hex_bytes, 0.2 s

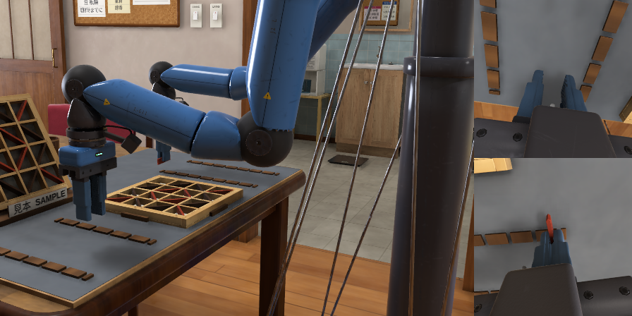R -199 339 1450, 0 100 0, -93 0 38, 4. L -260 318 920, 0 100 0, 47 0 88, 26. Base. Camera 1120, 0 23 97, 100 -1 0

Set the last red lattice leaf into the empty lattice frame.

9637427DB7F17FD630FFF800800800800800800B90800800800
